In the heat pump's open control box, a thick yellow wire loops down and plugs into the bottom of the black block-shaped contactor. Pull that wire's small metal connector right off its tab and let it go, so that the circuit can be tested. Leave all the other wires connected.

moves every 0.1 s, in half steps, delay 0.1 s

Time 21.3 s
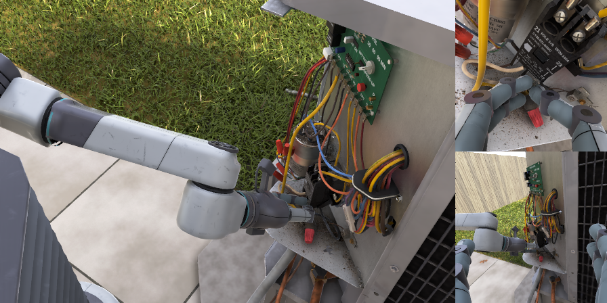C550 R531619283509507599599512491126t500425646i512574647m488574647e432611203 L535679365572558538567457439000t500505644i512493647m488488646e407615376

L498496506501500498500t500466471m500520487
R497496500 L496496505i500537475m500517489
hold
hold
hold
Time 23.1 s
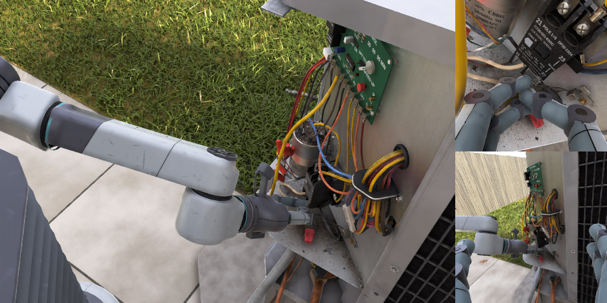C550 R531619283509507599599512491126t500425646i512574647m488574647e432611203 L535681365574555538565456438000t500496638i512493647m488507638e408615375

hold
L497502500t500476480i500534477m500513492
R496492499 Lt500479484i500532480m500510494
Lt500483489i500528484m500506497
Lt500487492i500524487m500503499
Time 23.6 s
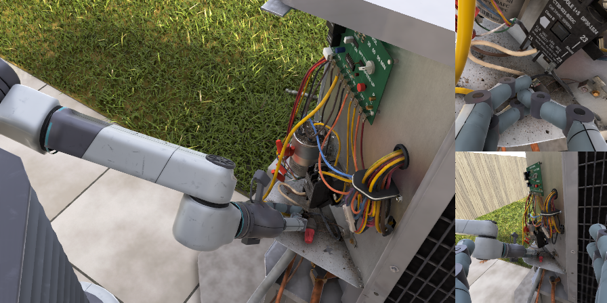C550 R531619283509507599599512491126t500425646i512574647m488574647e432611203 L533685364573557538566457439000t500494638i512492647m488506639e407616374

Lt500491495i500521489m500501500
L498498503t500491495i500522488m500503499
Lt500493496i500520489m500502499
Lt500492496i500521489
Lm500503499
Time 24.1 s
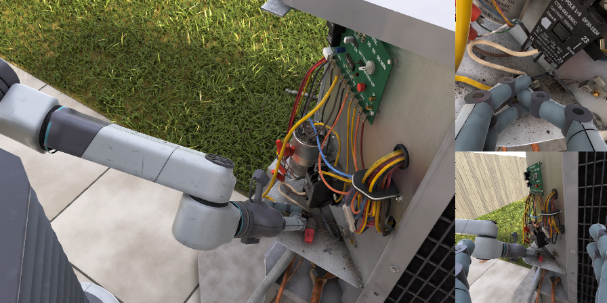C550 R531619283509507599599512491126t500425646i512574647m488574647e432611203 L533685364573557538566457439000t500493638i512492648m488504640e407616374

hold
hold
hold
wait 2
Lt500520506i500481500m500487506
Lt500531507i500482499
